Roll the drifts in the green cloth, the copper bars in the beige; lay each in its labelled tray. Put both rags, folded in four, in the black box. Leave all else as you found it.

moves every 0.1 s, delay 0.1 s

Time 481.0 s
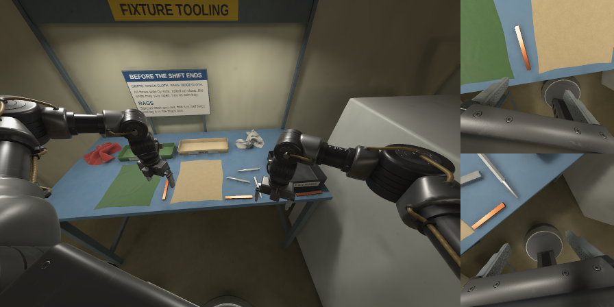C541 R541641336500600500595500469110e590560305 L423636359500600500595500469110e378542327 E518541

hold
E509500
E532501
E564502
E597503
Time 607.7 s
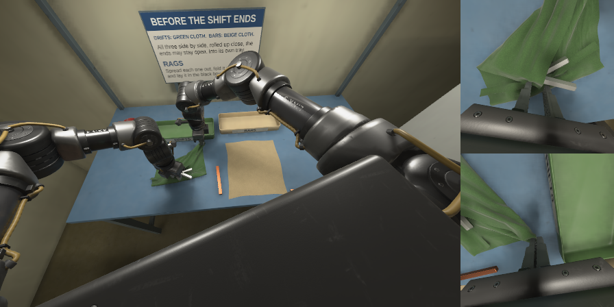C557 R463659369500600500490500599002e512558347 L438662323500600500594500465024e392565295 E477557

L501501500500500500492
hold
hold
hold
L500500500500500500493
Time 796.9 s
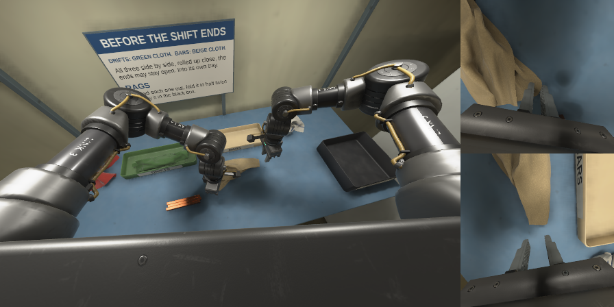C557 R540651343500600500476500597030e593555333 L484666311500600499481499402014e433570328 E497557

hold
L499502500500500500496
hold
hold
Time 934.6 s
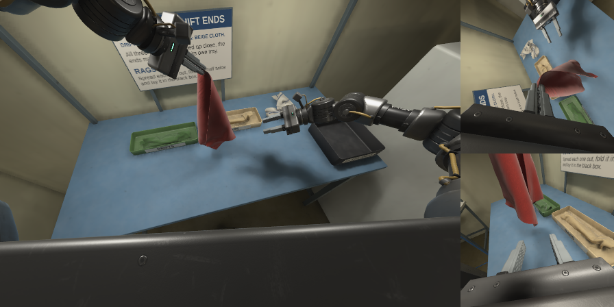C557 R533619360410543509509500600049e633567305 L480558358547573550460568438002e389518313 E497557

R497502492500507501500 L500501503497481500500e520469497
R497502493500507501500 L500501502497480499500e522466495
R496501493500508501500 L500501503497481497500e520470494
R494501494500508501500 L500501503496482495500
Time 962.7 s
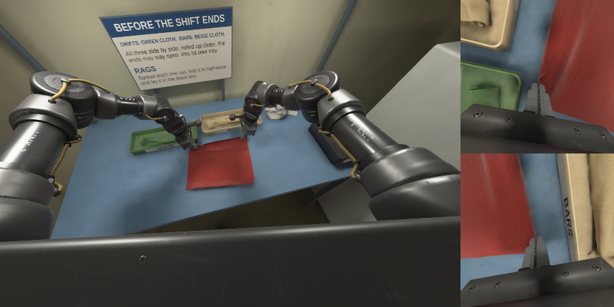C557 R516665383481598500475495597002e557564336 L453665367522597511524505403002e404558325 E497557

R500498500 L499501499
R502487494499500500500 L501489493499500502500
R504474487498501499500e519473503 L504476486497500503500
R505467483498500499500e520467504 L506467483496500504500
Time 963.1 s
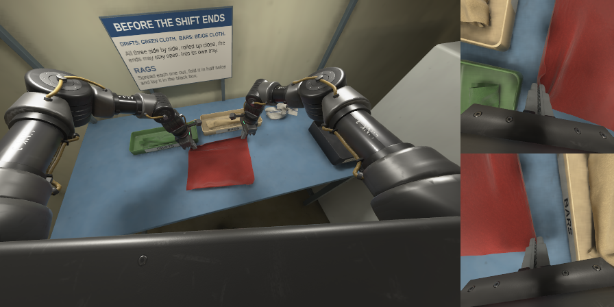C557 R517660380482598499476496597002e562559336 L454660364520598509524504403002e403554325 E497557

R506465482498500499500 L506466482496500504500
R506466482497500500500 L506467482496500504500
R505466482497500500500 L505467482496500504500
R506465478495500499500 L506465479494500502500
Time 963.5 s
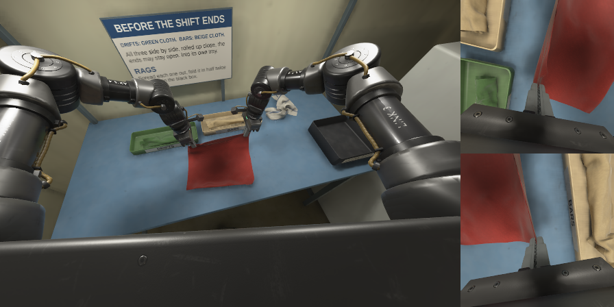C557 R519645373482598496476499597002e571547337 L457646357515599504524500403002e403543325 E497557

R507463473493500498500 L507464474493500500500
R507461471491500498500 L507462471492500499500
R507461470491499497500 L506462470491500498500e492472493
R507461470491499497500 L507462470491500498500
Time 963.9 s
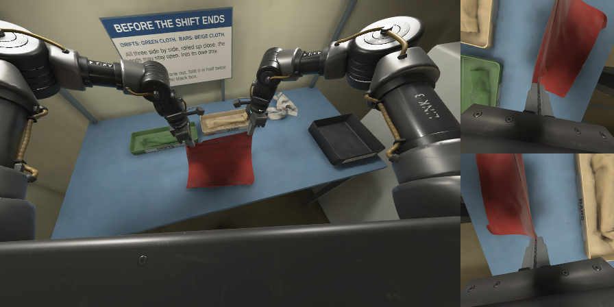C557 R521629362485598486476510597002e577536336 L459630345516599494524490403002e401533323 E497557

R508462470491500498500e508472494 L507463471491500498500
R508462471491500498500 L507463471491500498500
R508463471491500498500 L507464472491500498500
R508465470491500497500 L507466471491500498500
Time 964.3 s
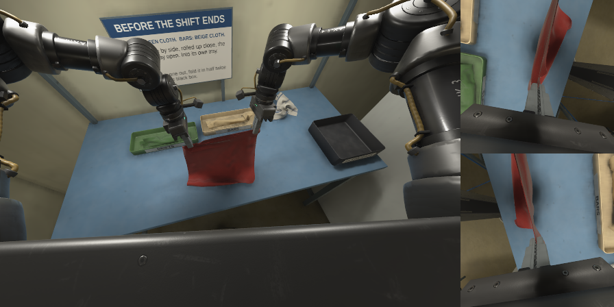C557 R524613349488596475476522595002e581525333 L462614333519597482523478405002e398523320 E497557

R508470470491500497500 L507470471491500498500
R507472470491500498500 L507472471491500498500
R507472471491500498500e506478491 L507473471491500498500
R508471471491500498500e504473489 L507473471491500498500
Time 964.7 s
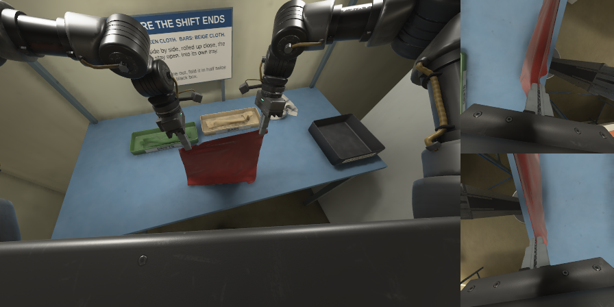C557 R528601337491593464477533591002e585517329 L466601321521593471523466409002e395518317 E497557

R508471470491500498500e505478490 L507473471491500498500
R507472470491500498500e506484492 L507473471491500498500e496489493
R508474471491499498500e506484491 L507475472492501498500
R508483471492499498500e508490493 L507484472493501498500
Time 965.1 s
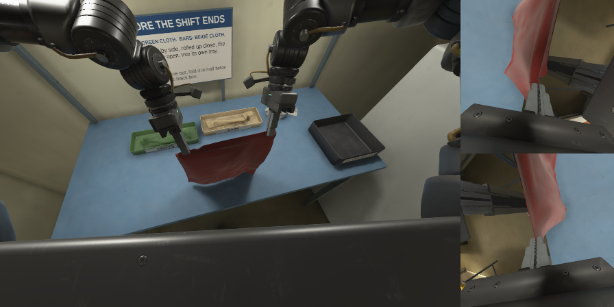C557 R531589325493588453478545587002e588509325 L468590309524588460522455413002e393514314 E497557

R508494470494500498500e511499496 L508494471494500498500
R508500471494500498500e513504498 L507500471494500499500
R508501471494500499500 L507501472495500499500
R507500471495500499500 L507501472495500499500
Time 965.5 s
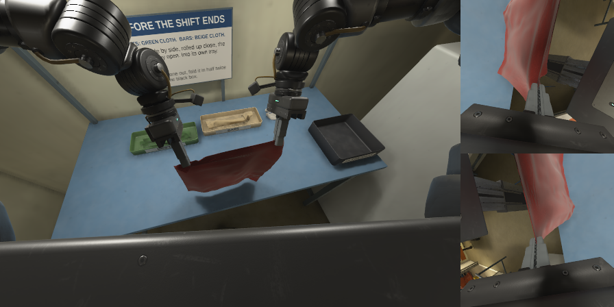C557 R534588313495584446479552583002e594510324 L471588297525585453521448417002e391516314 E497557

R508500470495500498500 L508501471495500499500
R508500470494500498500 L508501470494500498500
R507500470494500499500 L507501471495500498500
R507500471495500499500 L507501472495500499500
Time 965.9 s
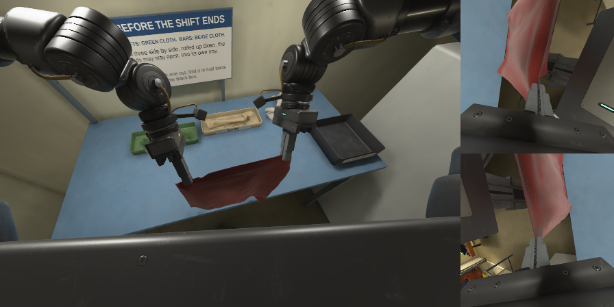C557 R537588301497580441480558579002e600513323 L474588285527581448520442421002e391520315 E497557

R507502473495500499500 L507502473495500499500
R505508482e505507501 L505508482e503509504
R502515492 L503516492e505509505
R500519498 L501520498e505513506
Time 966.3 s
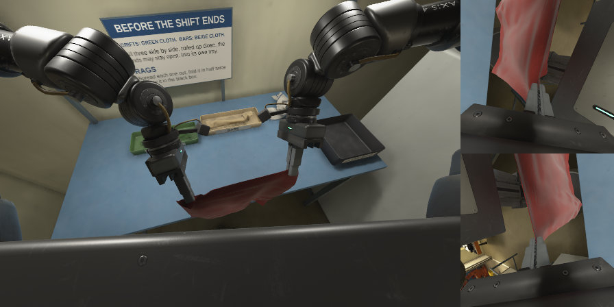C557 R538591293497578437481561577002e602517324 L476591277528579445520439423002e393523318 E497557

R500520499 L500520500e504515506
R501519499 L500520499e504515506
R501519498 L500520498e505513505
R501519498 L500520498
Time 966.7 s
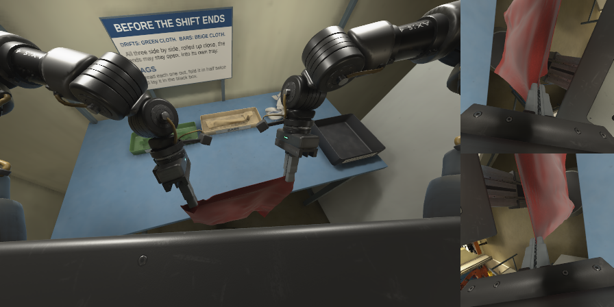C557 R539599292497578437481561577002e601522325 L477600276528578444519439423002e395530320 E497557

R501518498 L500518499
R500512499 L500511499
hold
hold
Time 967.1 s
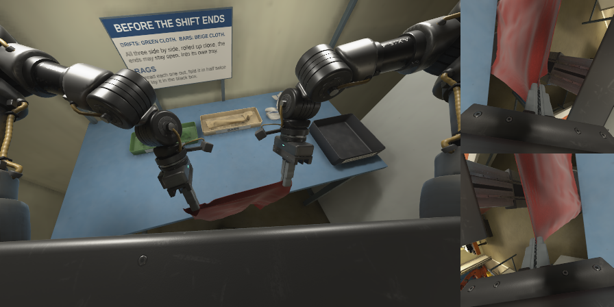C557 R539604292497578437481561577002e601526327 L477604276528578445519439423002e396533321 E497557

R501500499
hold
L500501500
hold
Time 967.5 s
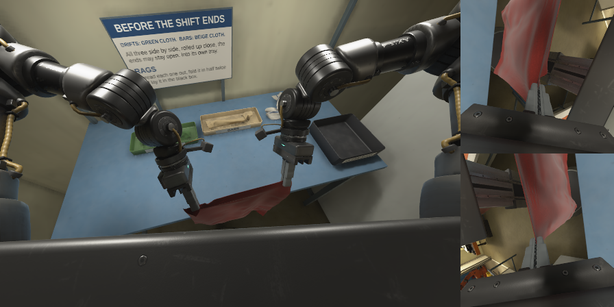C557 R539604292497578437481561577002e601526327 L477604276528578445519439423002e396533321 E497557

hold
hold
hold
hold
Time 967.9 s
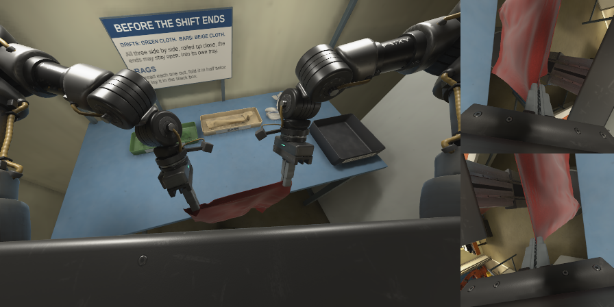C557 R539604292497578437481561577002e601526327 L477604276528578445519439423002e396533321 E497557

hold
hold
R500500500
hold
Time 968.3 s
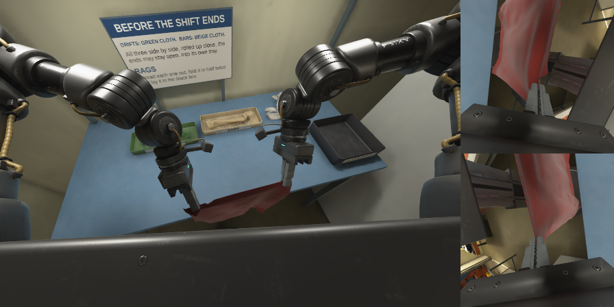C557 R539604292497578437481561577002e601526327 L477604276528578445519439423002e396533321 E497557

hold
hold
hold
hold
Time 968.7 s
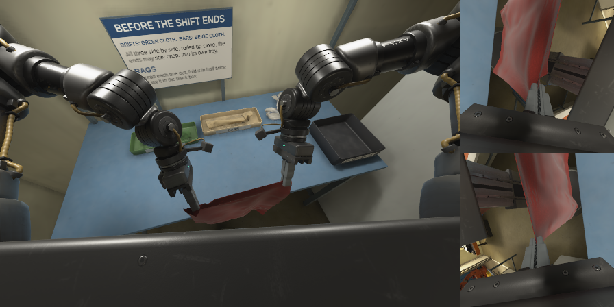C557 R539604292497578437481561577002e601526327 L477604276528578445519439423002e396533321 E497557

hold
hold
hold
hold
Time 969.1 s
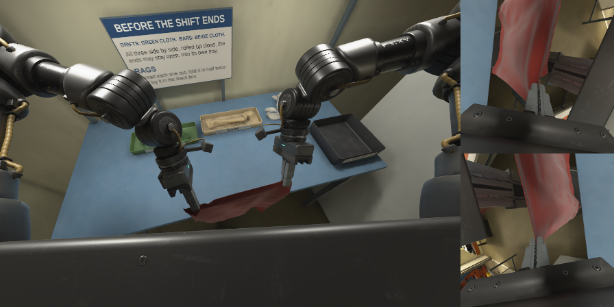C557 R539604292497578437481561577002e601526327 L477604276528578445519439423002e396533321 E497557

hold
hold
hold
hold
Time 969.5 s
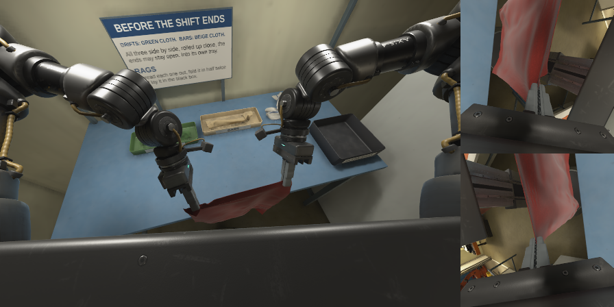C557 R539604292497578437481561577002e601526327 L477604276528578445519439423002e396533321 E497557

hold
R500501502 L499501502
R498503511501500500500 L497503511502500499500
R496505521503500500500 L494505521504499499500
R494506526505500501500 L492506526505498499500
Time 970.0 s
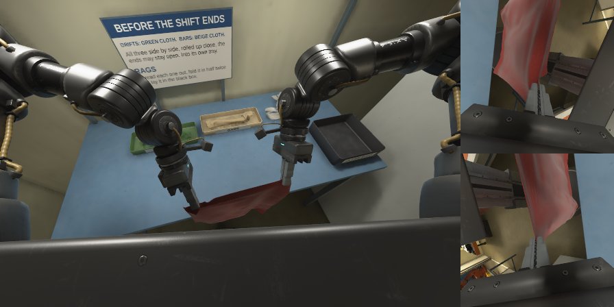C557 R538605295497578438481560577002e599526328 L476605279529579446519440422002e393533320 E497557

R493506527505499501500 L492506527505498499500
R494506527505499501500 L493506526505498499500
R495507527505500501500 L493507526505499499500
R495511526506500501500e490498503 L494511526506499500500
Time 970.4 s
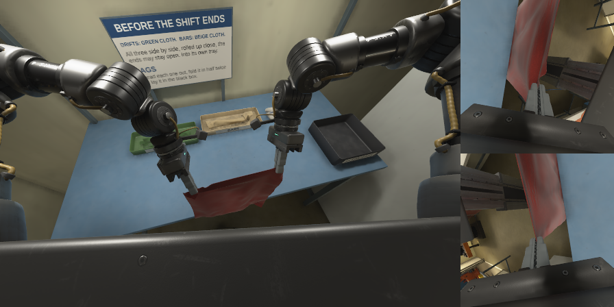C557 R536607306496582444479555581002e595525329 L473608290532582453520445419002e389534318 E497557

R495516525506500501500e490501504 L494516526507500501500
R494518525507500501500 L493519525507500502500
R494518525507500502500 L493519525506500502500
R494518525507500502500 L493518525507500502500e504501502
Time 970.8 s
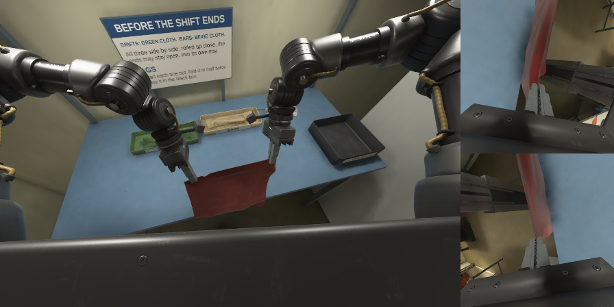C557 R533613317494587451478547586002e591527331 L470614301531586461521453414002e389536318 E497557

R494518525507500502500 L494518525507500502500e505500502
R494518525507500501500 L494518524507500503500
R494518525507500501500 L493518525507500503500
R494518525507500502500 L493517525507500502500
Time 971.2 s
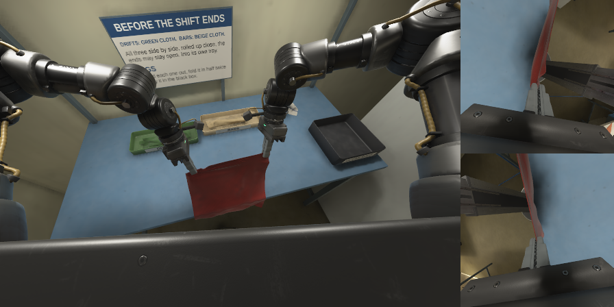C557 R530620328492591459477538590002e587530333 L468621312529591469522462410002e391536319 E497557

R494519525507500502500 L493519525507500502500
R494519524507500501500e490507504 L494520524507500502500
R494521524506500501500e489507504 L494521524506500502500
R494522524506501502500 L493522524506500502500
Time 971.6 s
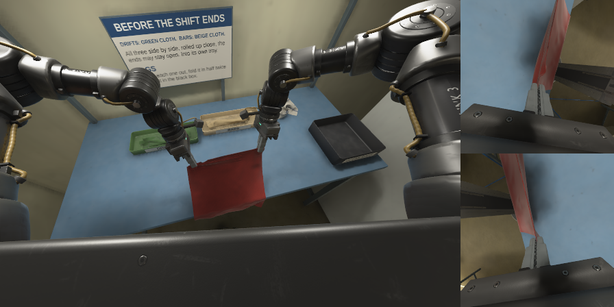C557 R528628338490594468476529593002e583534334 L465629322527594477523471407002e393540321 E497557

R494522524506501502500 L494522524506500502500
R494522524506500501500 L494522524506500502500
R495522524506500501500 L494522524506500501500
R494522523507500501500 L494522524506500501500
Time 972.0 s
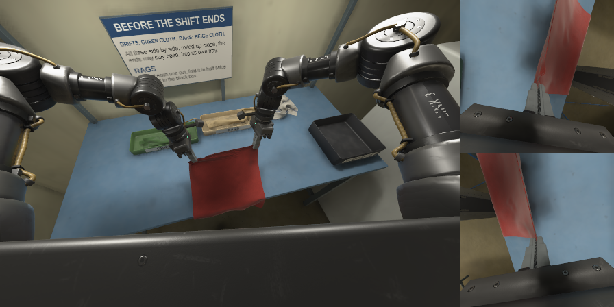C557 R525637348488596475476522595002e578540336 L462638332525596485523479405002e394545322 E497557

R494521524507500502500 L494522524506500502500e508508504
R494521524506500502500 L494522524506500502500
R494521524506500501500 L495520524506500502500
R495519520505500501500 L494518521506500502500
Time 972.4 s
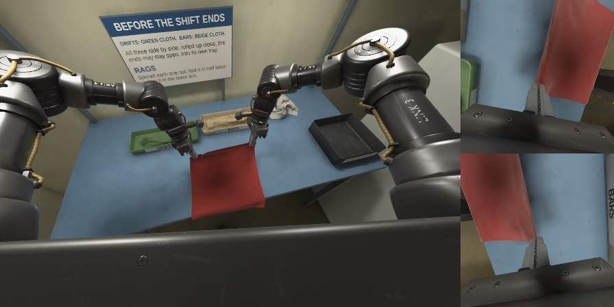C557 R522646359486598483476513596002e573546337 L460646343523597492524487404002e397548323 E497557

R495516517504500501500 L495516517505500501500
R496515515504501501500 L496515515504500501500
R496514516505501501500 L496515516504500501500
R497514516504500501500 L497515516504500501500
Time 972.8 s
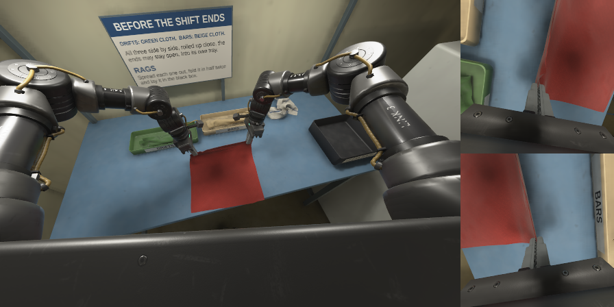C557 R521653366484598489476507597002e570551337 L458653350522598498524493403002e399553324 E497557

R497514515504500501500 L497515516504500501500
R496515515504500501500 L496514515504500501500
R496514515504500501500 L496514515504500501500
R497511514503500501500 L496511514503500501500
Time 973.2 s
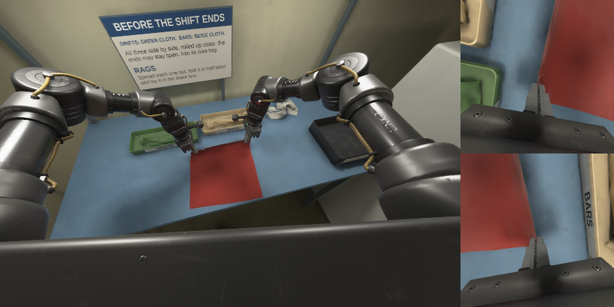C557 R519659373483598494476501597002e565557337 L457659357521598504524499403002e401557324 E497557

R497508512503500500500 L497509512503500501500
R497507511503500500500 L497507511503499501500e505502501
R498508511503500500500 L497507511503500501500
R498507512503500501500 L497507511502500501500
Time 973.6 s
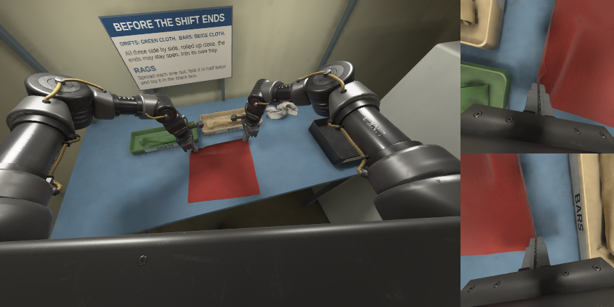C557 R518663378482598498476498597002e561561336 L455663362519598508524503403002e403559325 E497557

R498507511 L497508510502500501500
R499504507502500500500 L498504507
hold
hold
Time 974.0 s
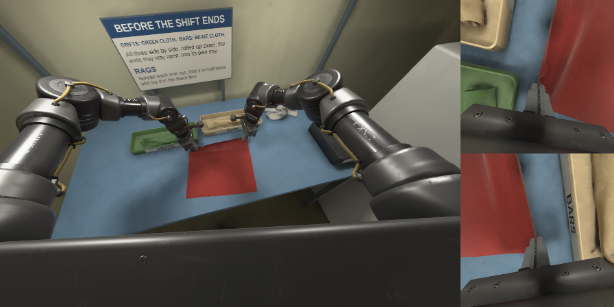C557 R517665382482598501475495597002e559563336 L454665366519598510524505403002e405561325 E497557

hold
hold
hold
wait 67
R500489498 L499494497500500501500
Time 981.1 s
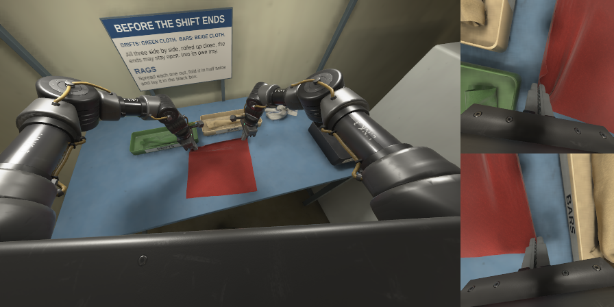C557 R517665382482598501475495597002e559563336 L454665366519598510524505403002e405561325 E497557

R500477495500500498500 L500485495500500502500
R501470493 L500478494500500502500
R502471490501500498500 L501478493499500502500
R502474487 L501481490500500502500
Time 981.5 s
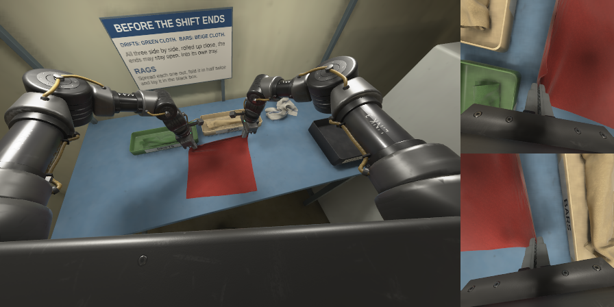C557 R517654379484599502475494597002e564554337 L455658364516598510524506403002e403555325 E497557

R503480484501500499500 L501485488
R502483483501500500500 L501487487501500501500e493488498
R502483483501500500500 L501487488e494488498
R502482482501500500500 L501488487501500500500e493489498
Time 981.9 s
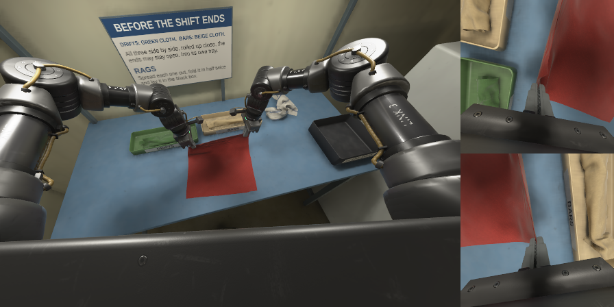C557 R518645372485599503475493597002e572546337 L455651358515598511524507403002e400549324 E497557

R502482481502500501500 L501488486502500500500
R503486476503500501500 L501491482503500501500
R504490472503500501500 L502492479503500501500
R504493470503500501500 L502494477503500501500
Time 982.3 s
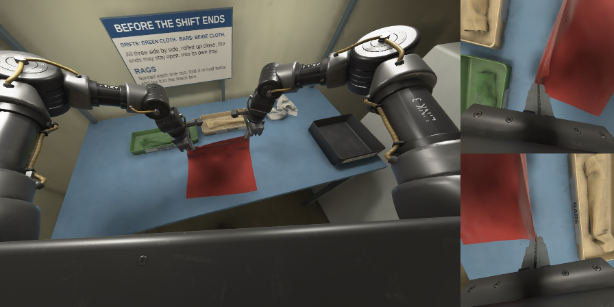C557 R519640362483598507476489596002e580541336 L456647351514598515524511403002e397546323 E497557

R503493470503500501500 L502495477504500501500
R503492469504500501500 L502495477504500502500
R503493469504500501500 L502496477504500502500e503494501
R503500469504500501500 L502501477504500501500
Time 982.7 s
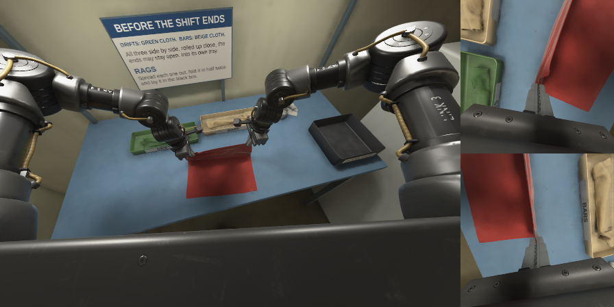C557 R520636349482597513476483595002e586539334 L457645342513597521523517404002e396545322 E497557

R504508469505500501500 L502506477505500501500
R504513469506500501500 L502509477506500502500
R503512470506500501500 L501509478506500502500
R503512470506500501500 L502509478506500502500
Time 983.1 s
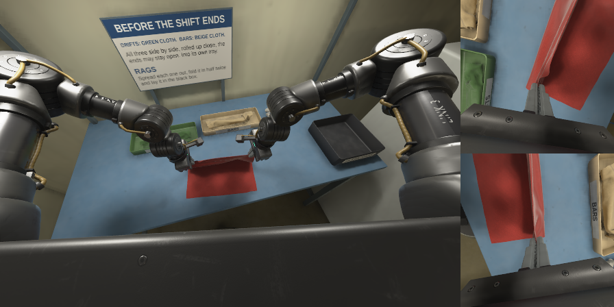C557 R521640336480596521477474594002e587544334 L458647332511595528523525406002e398548324 E497557

R503512470506500502500 L502509478506500502500
R503512475505500502500 L501510481506500502500
R503513481505500501500e488513503 L501510487505500502500
R502514484504500501500 L501511489504500502500
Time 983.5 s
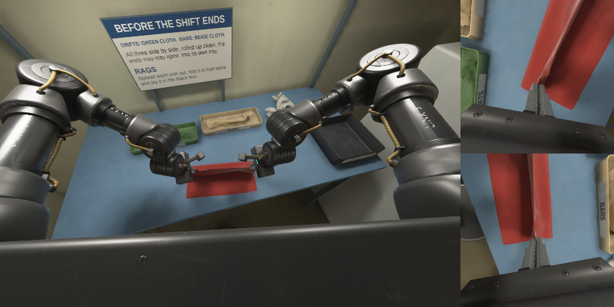C557 R522645325478593529477466591002e584550335 L458651324509593536522534408002e406554326 E497557

R501514485504500501500 L501510489505500501500
R501514484505500501500 L500511488505500501500
R502514484505500501500 L500511488504500502500
R502515487503500500500 L501511491503500502500
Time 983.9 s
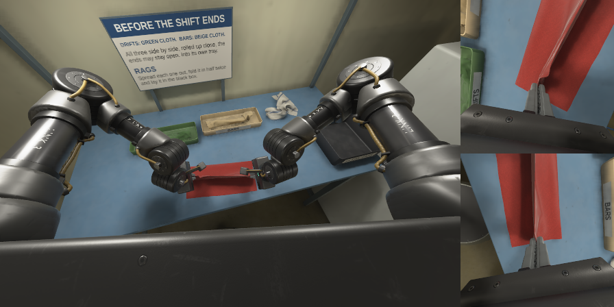C557 R523651319476591535478460589002e578558336 L459655319508590542522540411002e416559328 E497557

R502516490502500500500 L501512493502500501500
R501516492 L500512494
R500516492501500500500 L500512494501499500500
R500510495 L500507497
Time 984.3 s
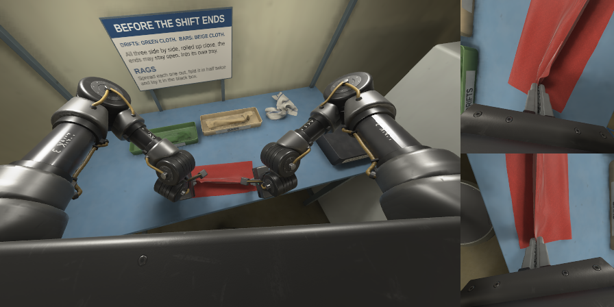C557 R523658315476590537478458588002e576567335 L459660316507590544522542412002e421565328 E497557

L500503499501500501500
hold
hold
hold
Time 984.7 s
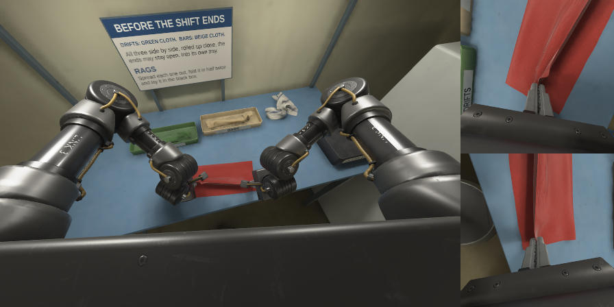C557 R523658314476590537478458588002e576568334 L459661316507589545521542412002e423566328 E497557

hold
R501500500
hold
hold
hold
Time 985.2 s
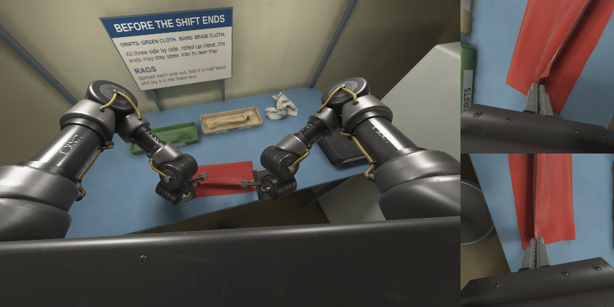C557 R523658314476590537478458588002e577568334 L459661316507589545521542412002e423566328 E497557

hold
R501504499497500499500 L499503499496499500500
R501508499493500497500 L499506498491499501500
R501510499490501496500 L499507498489499501500
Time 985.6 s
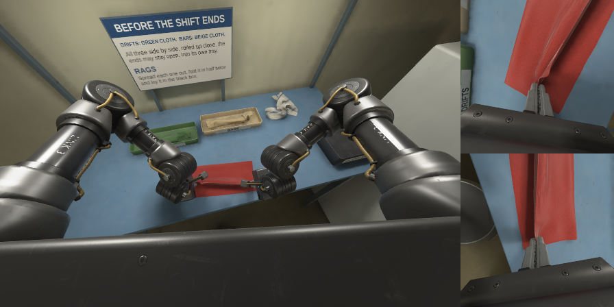C557 R524660314478592533477463590002e578568334 L459662316506592539522537410002e418565328 E497557

R501510498490501496500 L499507498489499500500
R501510498490500496500 L500506498489499500500
R501509498490500496510 L501506497489499500510
R501506498492500496507 L500504498491500500507
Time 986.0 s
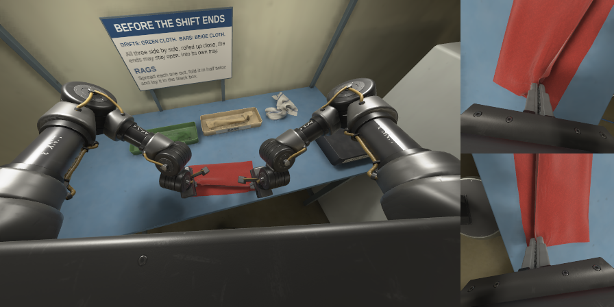C557 R524664313483597519476478595002e580567334 L460664315505597525523523405005e411565326 E497557

R501503498493500496514 L500502499492500500511
R500501499493500497500 L500501499492500500500
R500500499493501497500e497493502 L501501498493499499500
R501500496495501498500 L501501493495499499500
